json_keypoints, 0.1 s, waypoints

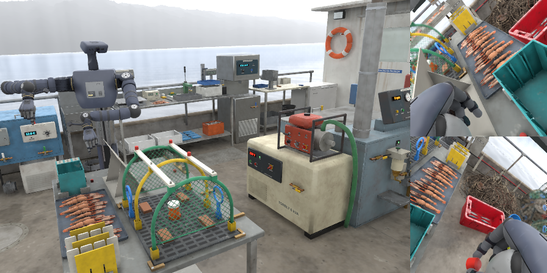R 499 -322 423, 0 0 -100, 100 9 0, 6, tips 15 31 124, 16 60 126, 7 44 65, -10 42 58, -22 41 53. L 512 -29 213, -1 0 -100, -97 -22 1, 20, tips 15 -22 124, 15 -71 125, 6 -44 74, -10 -40 66, -22 -39 60. Base. Camera 2417 337 829, -94 19 -29, 21 98 -3
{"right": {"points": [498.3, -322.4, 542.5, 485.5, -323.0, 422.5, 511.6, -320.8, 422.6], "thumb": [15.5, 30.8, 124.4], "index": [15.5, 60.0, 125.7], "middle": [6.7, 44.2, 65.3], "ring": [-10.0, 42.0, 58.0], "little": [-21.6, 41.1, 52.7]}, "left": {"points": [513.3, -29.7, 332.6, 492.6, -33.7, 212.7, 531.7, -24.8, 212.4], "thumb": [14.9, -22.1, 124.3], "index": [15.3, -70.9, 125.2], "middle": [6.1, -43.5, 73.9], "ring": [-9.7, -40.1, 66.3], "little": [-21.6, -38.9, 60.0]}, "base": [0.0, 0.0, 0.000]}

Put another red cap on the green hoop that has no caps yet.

{"right": {"points": [498.8, -322.1, 543.0, 488.9, -322.7, 423.0, 508.8, -321.0, 423.0], "thumb": [15.6, 35.3, 123.3], "index": [16.0, 55.7, 124.7], "middle": [6.5, 43.8, 66.4], "ring": [-10.5, 42.1, 59.0], "little": [-20.6, 40.0, 54.9]}, "left": {"points": [520.4, -39.4, 195.4, 500.1, -43.8, 75.5, 538.8, -34.2, 75.2], "thumb": [14.7, -22.4, 124.3], "index": [15.1, -71.1, 125.2], "middle": [6.0, -43.6, 73.5], "ring": [-9.7, -40.2, 64.8], "little": [-21.4, -38.9, 60.1]}, "base": [0.6, 0.0, 0.001]}
